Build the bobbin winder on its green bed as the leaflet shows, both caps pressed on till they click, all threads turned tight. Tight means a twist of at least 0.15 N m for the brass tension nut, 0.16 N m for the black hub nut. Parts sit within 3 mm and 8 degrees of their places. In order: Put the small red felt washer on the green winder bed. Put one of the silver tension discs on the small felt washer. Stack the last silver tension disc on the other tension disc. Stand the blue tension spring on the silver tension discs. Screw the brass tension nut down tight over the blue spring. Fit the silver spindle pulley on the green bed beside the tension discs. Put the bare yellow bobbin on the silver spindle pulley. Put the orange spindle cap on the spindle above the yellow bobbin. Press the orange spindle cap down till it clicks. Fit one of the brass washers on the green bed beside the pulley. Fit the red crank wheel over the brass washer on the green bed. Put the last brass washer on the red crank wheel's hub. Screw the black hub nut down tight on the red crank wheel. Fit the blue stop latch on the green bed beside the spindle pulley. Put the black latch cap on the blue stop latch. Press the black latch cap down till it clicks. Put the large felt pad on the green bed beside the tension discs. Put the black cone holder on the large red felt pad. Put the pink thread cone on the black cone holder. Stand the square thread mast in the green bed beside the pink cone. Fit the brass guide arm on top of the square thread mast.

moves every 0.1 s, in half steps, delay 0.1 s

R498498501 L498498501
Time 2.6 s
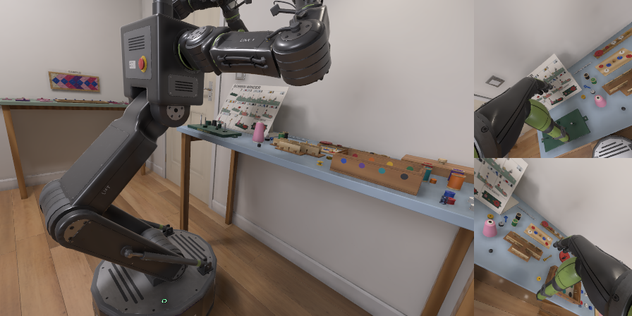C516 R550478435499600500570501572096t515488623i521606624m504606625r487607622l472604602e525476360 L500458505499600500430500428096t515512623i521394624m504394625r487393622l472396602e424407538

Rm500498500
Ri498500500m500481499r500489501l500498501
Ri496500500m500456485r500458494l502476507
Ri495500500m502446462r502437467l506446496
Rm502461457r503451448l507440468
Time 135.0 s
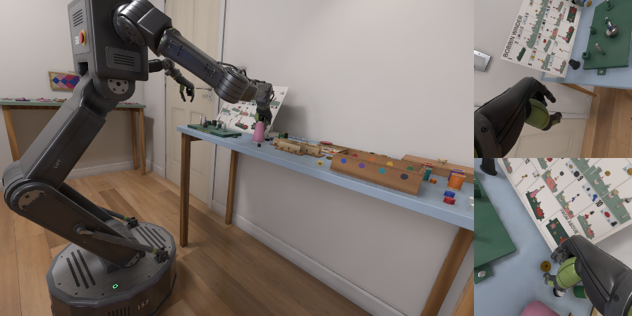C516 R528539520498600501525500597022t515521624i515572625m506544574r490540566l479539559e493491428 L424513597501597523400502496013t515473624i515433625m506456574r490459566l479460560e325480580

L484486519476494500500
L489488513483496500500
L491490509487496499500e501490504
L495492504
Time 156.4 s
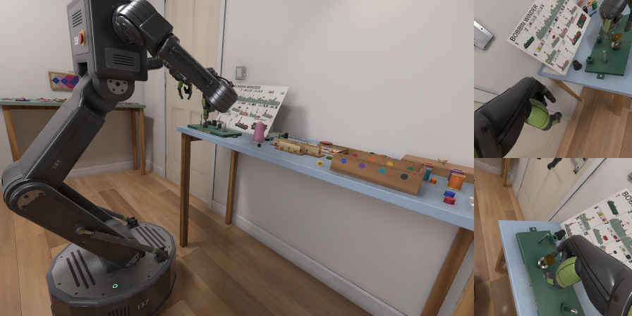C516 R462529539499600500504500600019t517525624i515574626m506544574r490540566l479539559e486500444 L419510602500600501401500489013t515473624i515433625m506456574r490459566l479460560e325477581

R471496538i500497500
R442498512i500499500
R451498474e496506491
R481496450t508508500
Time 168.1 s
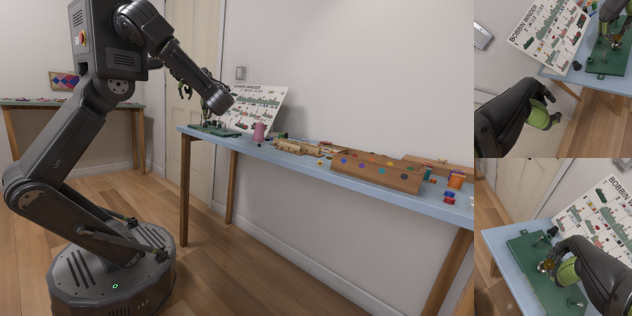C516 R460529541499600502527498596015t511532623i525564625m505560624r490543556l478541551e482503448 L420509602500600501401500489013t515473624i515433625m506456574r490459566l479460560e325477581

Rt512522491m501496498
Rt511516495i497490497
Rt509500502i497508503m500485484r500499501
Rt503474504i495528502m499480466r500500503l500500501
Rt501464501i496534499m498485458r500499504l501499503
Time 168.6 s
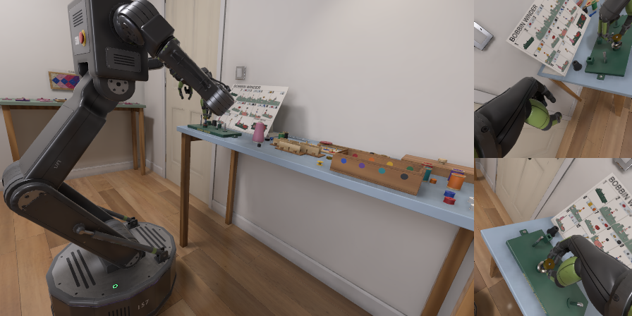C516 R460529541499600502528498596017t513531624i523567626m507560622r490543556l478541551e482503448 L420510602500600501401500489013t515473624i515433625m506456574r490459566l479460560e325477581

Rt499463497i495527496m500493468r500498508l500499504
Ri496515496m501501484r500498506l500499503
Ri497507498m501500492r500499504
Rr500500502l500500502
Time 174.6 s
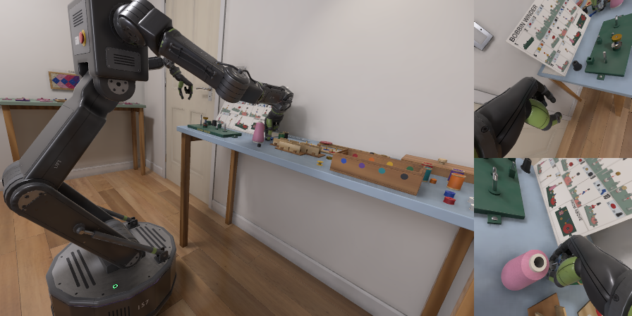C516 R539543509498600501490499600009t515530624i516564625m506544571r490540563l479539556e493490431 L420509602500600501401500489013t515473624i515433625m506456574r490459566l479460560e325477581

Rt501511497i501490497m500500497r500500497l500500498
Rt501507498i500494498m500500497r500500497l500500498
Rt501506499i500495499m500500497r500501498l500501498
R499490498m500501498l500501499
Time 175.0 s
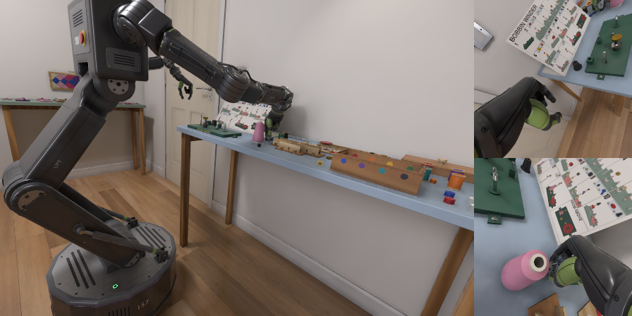C516 R539543509498600501490499600010t515530624i515565625m506544567r490540559l479539553e493490431 L420509602500600501401500489013t515473624i515433625m506456574r490459566l479460560e325477581

R499478498r500502500l500501500e508486497
R495460504t500506499
R488446514
R471444531
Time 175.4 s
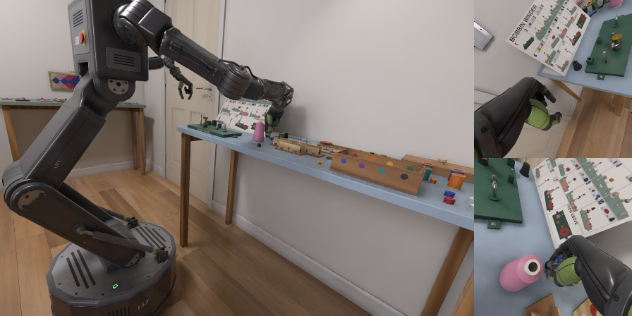C516 R538537510498600501490499600010t515530624i515565626m506545565r490542559l479541553e494488430 L420509602500600501401500489013t515473624i515433625m506456574r490459566l479460560e325477581

R447452553
R429462569
R414476572
R403488568
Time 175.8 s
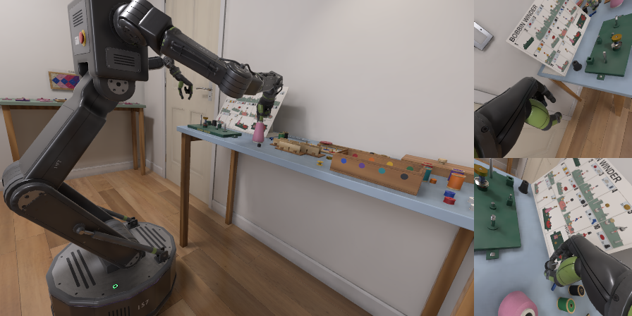C516 R526528522499600500490500600010t515530625i515565626m506545565r490542559l479541553e495487432 L420509602500600501401500489013t515473624i515433625m506456574r490459566l479460560e325477581

R393494557
R390496545
R386500533t500507498i501493498m500500501
R389502521t500508498i501491498r499500499e490516507
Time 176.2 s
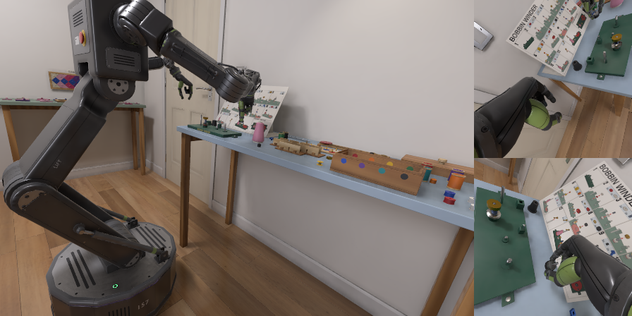C516 R503527533499600500490500600010t515530625i515565626m506545565r490542559l479541553e493490436 L420509602500600501401500489013t515473624i515433625m506456574r490459566l479460560e325477581

R398502510t501509497i502490497m500500499r499501498l500501499
R415504502t501511497i502489497m500500498
R428508496t501512497i502488497r500501498l500501499
R446510494t501513496i501487496l500500499
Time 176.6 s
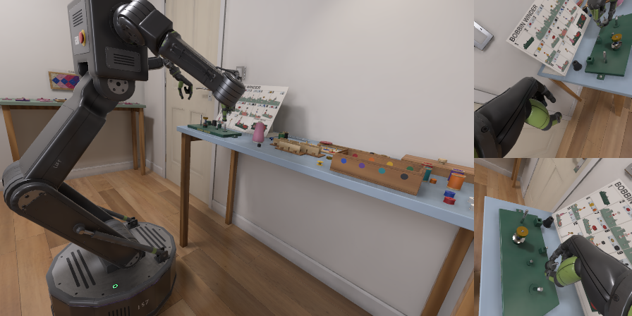C516 R482528535499600500490500600009t515530624i516564625m506545564r490543557l478542552e491494437 L420509602500600501401500489013t515473624i515433625m506456574r490459566l479460560e325477581

R465512496t501511497i501489497m500500499l500500499
R482512496t501509497i501490497
R492508496t501505499i501494499
R498504497m500500501r500500501l501500501
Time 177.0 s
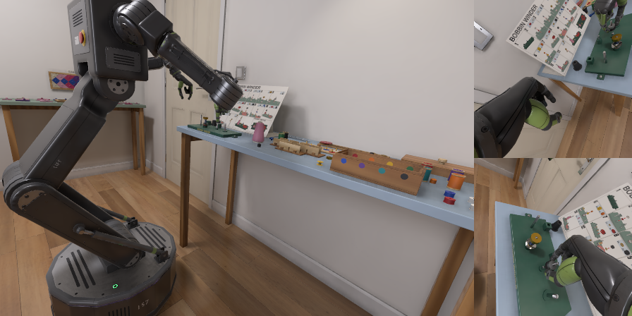C516 R475531534499600500490500600010t515530624i515564625m507545563r490543556l478542551e489497437 L420510602500600501401500489013t515473624i515433625m506456574r490459566l479460560e325477581

Rm500500502l501499502
Rr500499502
hold
hold
hold
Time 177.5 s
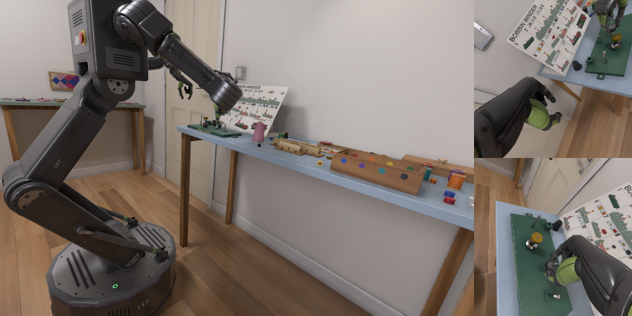C516 R475532534498600500490500600010t515529624i515565626m507544565r490542558l479541553e489497436 L420510602500600501401500489013t515473624i515433625m506456574r490459566l479460560e325477581

R500498497
R502498496
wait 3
R496502498499500498500
R493506497499500496500
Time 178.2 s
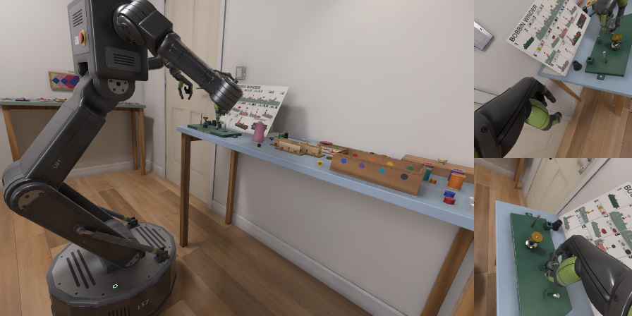C516 R475532534498600500490500600010t515529624i515565626m507544565r490542558l479541553e489497436 L420510602500600501401500489013t515473624i515433625m506456574r490459566l479460560e325477581

R494506499499498496500
R499504498
hold
hold
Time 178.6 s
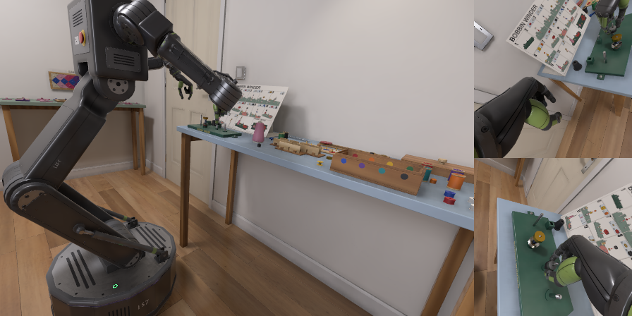C516 R475533534501600499490501599010t515529624i515565626m507544565r490542558l479541553e488498437 L420510602500600501401500489013t515473624i515433625m506456574r490459566l479460560e325477581

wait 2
R499498498
hold
R499500498
hold
R499502498
R499502498
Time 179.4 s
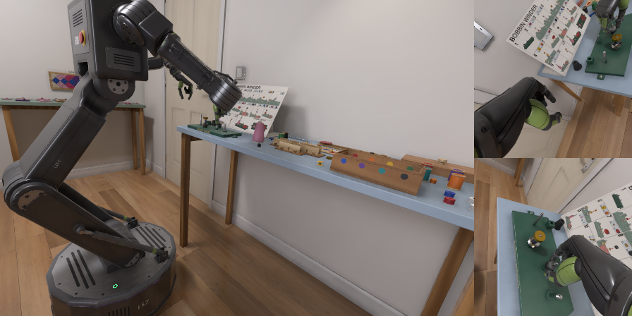C516 R475534534501600499490501599010t515529624i515565626m507544565r490542558l479541553e488498437 L420510602500600501401500489013t515473624i515433625m506456574r490459566l479460560e325477581

R500502497
R500502497
R500506497
R499508498
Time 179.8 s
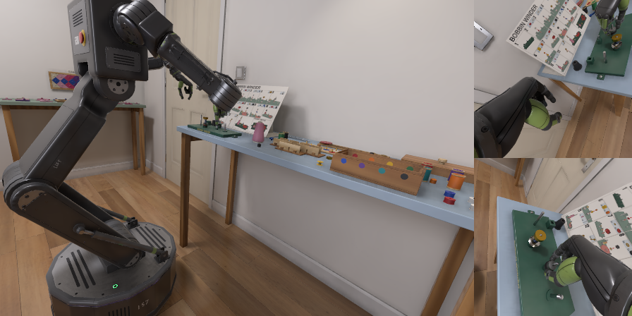C516 R475535534501600499490501599010t515529624i515565626m507544565r490542558l479541553e488498436 L420510602500600501401500489013t515473624i515433625m506456574r490459566l479460560e325477581

R499508498
R498508497
R498508497
R500504497
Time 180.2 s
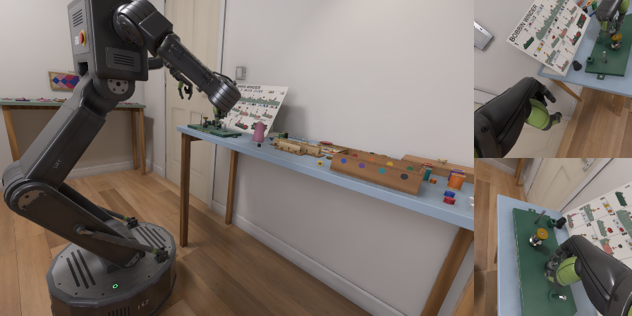C516 R474537534501600499490501599010t515530624i515565626m507544565r490542558l479541553e488499436 L420510602500600501401500489013t515473624i515433625m506456574r490459566l479460560e325477581

hold
hold
Rt499504499i500495499m500500501
Rt500501500i500498500
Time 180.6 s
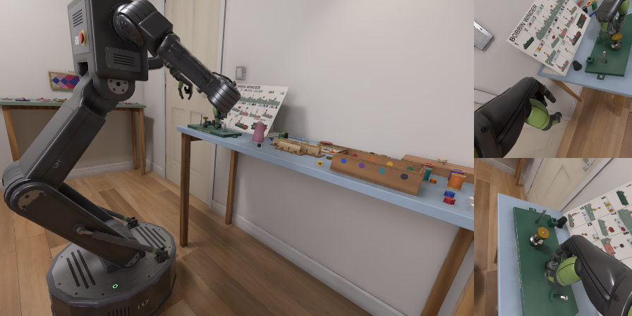C516 R475537534501600499490501599010t515530624i515565626m507544565r490542558l479541553e487499436 L420510602500600501401500489013t515473624i515433625m506456574r490459566l479460560e325477581

Rt500499500i500501500m500500499
Rt500497500i500503500m500500499
Rt500495500i500505500
Rt500494500i500505500m500499505r500499503l500500502
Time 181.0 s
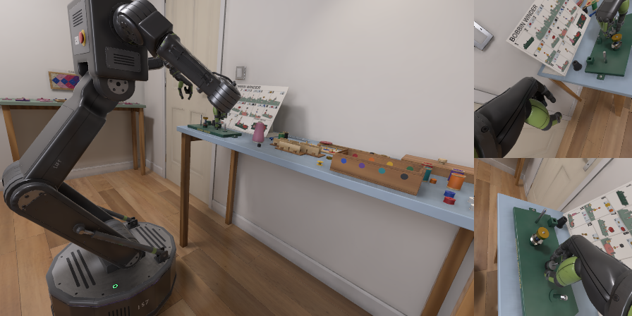C516 R475537534501600499490501599013t515528625i515567626m507544564r490542558l479541553e487499436 L420510602500600501401500489013t515473624i515433625m506456574r490459566l479460560e325477581

Rt500496500m500500506r500498503l500500503
Rm500500506r500498504l500499503
Rm500500505r500499503l500500503
Ri500499499m500500502l500500502
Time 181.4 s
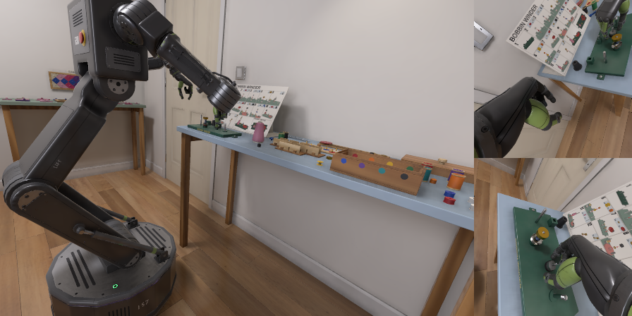C516 R475537534501600499490501599020t515523624i515572626m507544569r490540561l478541555e487499436 L420510602500600501401500489013t515473624i515433625m506456574r490459566l479460560e325477581

Rm500500502r500500502l500500502
Rr500500502
R499496498
R499482498r500501501
R500464497m500500501l501499501
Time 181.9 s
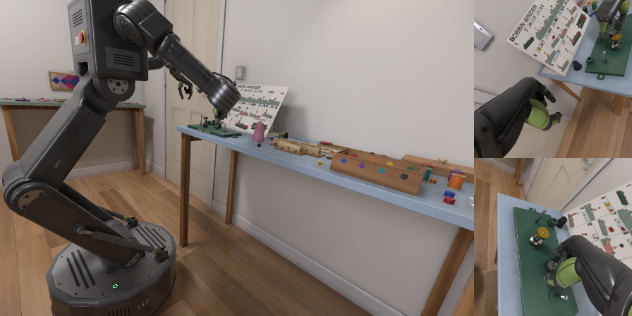C516 R475537534501600499490501599020t515522624i515571625m507544573r490539565l478540558e487499436 L420510602500600501401500489013t515473624i515433625m506456574r490459566l479460560e325477581

R506450488500506500500
R513444471500514500500
R531460438500528500500
R548480406500540500500
